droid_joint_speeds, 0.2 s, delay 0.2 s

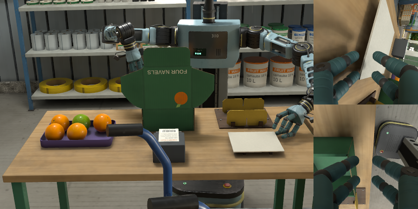R joints 109 78 -92 111 114 -97 -152, 403 -299 181, -4 26 -96, -99 -15 0, 19, tips 19 -18 131, 19 18 131, -19 18 131, -19 -17 131. L joints 79 55 -100 56 -18 48 -89, 650 320 37, 52 -68 -51, 32 -40 86, 20, tips 19 18 131, 19 -18 131, -19 -18 131, -19 18 131. Torso joints 602. Base. Camera 2299 110 792, -92 -16 -36, -16 99 -3

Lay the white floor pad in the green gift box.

[0.00, 0.00, 0.00, 0.00, 0.00, 0.00, 0.00, 0.83, 0.000, 0.000, 0.000, 0.000, 0.000, 0.000, 0.000, 0.000, 0.000, 0.000, 0.000, 0.000, 0.00, -0.21, 0.01, -0.18, -0.02, -0.02, 0.05, 0.82, 0.000, 0.000, 0.000, 0.000, 0.000, 0.000, 0.000, 0.000, 0.000, 0.000, 0.000, 0.000, 0.000, 0.000, 0.000, 0.00]
